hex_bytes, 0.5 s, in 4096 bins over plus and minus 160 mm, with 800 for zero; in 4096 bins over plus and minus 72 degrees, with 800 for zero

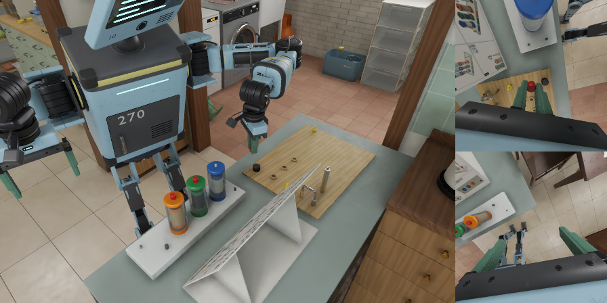R -409 466 486, 0 100 0, -83 0 -56, 110. L 71 642 815, 0 100 0, -33 0 94, 16. Base. Camera 1650, -1 63 78, 100 2 0

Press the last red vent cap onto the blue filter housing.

800800800800800800000D866D565C800800800EDE800800800
